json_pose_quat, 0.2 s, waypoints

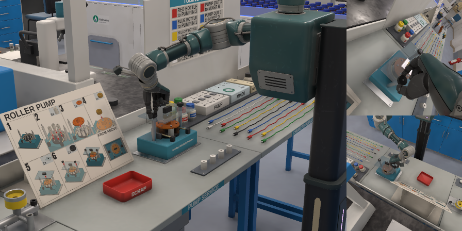R 547 -12 165, 1 -1 -100, 23 -97 1, 12, tips 15 28 125, 15 67 126, 6 43 74, -10 40 66, -21 39 60. Base. Camera -528 1342 768, 56 -76 -33, -81 -59 0
{"arm": {"position": [0.547, -0.012, 0.165], "rotation": [0.004, 0.993, 0.116, 0.003], "gripper": 0.012, "thumb": [0.015, 0.028, 0.125], "index": [0.015, 0.067, 0.126], "middle": [0.006, 0.043, 0.074], "ring": [-0.010, 0.040, 0.066], "little": [-0.021, 0.039, 0.060]}, "base": [0.000, 0.000, 0.000]}

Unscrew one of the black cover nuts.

{"arm": {"position": [0.546, -0.012, 0.165], "rotation": [0.004, 0.996, 0.090, -0.002], "gripper": 0.000, "thumb": [0.015, 0.033, 0.124], "index": [0.015, 0.060, 0.124], "middle": [0.006, 0.043, 0.073], "little": [-0.021, 0.039, 0.059]}}
